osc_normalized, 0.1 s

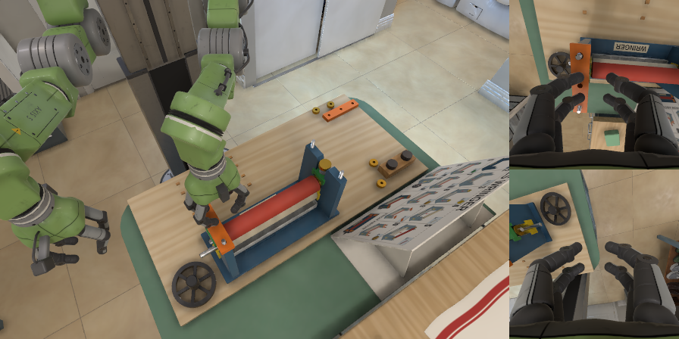R 517 -358 262, 0 1 -100, -20 -98 -1, 33, tips 18 -25 147, 18 24 146, -18 24 147, -18 -24 146. L 569 -111 238, 2 0 -100, -6 100 0, 31, tips 19 25 146, 18 -23 146, -18 -22 146, -18 23 146. Base. Camera 851 -181 800, -48 26 -83, 51 86 -3

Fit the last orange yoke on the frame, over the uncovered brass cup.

[-0.001, 0.003, 0.001, 0.000, 0.000, 0.000, 0.49, 0.000, 0.000, 0.000, 0.000, 0.000, 0.000, 0.000, 0.000, 0.000, 0.000, 0.000, 0.000, -0.045, 0.145, 0.025, 0.009, -0.010, 0.074, 0.54, 0.000, 0.033, 0.014, 0.000, -0.056, 0.018, 0.000, -0.053, 0.018, 0.000, 0.050, 0.018, 0.000, 0.000, 0.000]
